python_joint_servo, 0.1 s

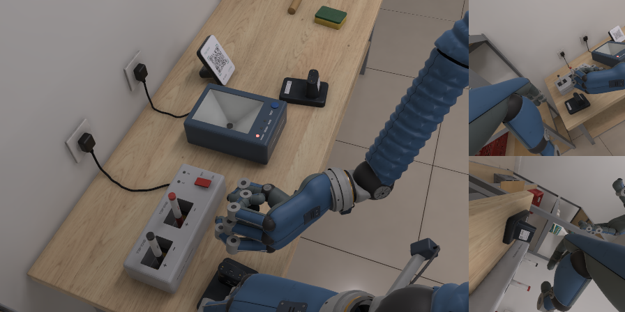R joints 110 9 24 96 -38 61 -93, 877 -40 171, 99 0 -10, 1 100 10, 21, tips 29 42 176, 31 108 178, 10 70 119, -19 65 106. L joints 157 -8 4 116 13 -4 -4, 675 195 271, 0 0 -100, -100 0 0, 154, tips 26 17 196, 37 -167 198, 7 -168 200, -22 -169 194. Torso joints 336. Camera 614 393 989, 28 -55 -79, -92 -38 -6
right.servo_j([1.913, 0.165, 0.411, 1.673, -0.663, 1.072, -1.623])
right.gripper.move(0.021)
right.move_thumb(0.029, 0.042, 0.176)
right.move_index(0.031, 0.108, 0.178)
right.move_middle(0.010, 0.070, 0.119)
right.move_ring(-0.019, 0.065, 0.106)
left.servo_j([2.739, -0.141, 0.062, 2.019, 0.221, -0.064, -0.069])
left.gripper.move(0.154)
left.move_thumb(0.026, 0.017, 0.196)
left.move_index(0.037, -0.167, 0.198)
left.move_middle(0.007, -0.168, 0.200)
left.move_ring(-0.022, -0.169, 0.194)
torso.move(0.336)

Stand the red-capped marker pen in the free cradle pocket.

finish()
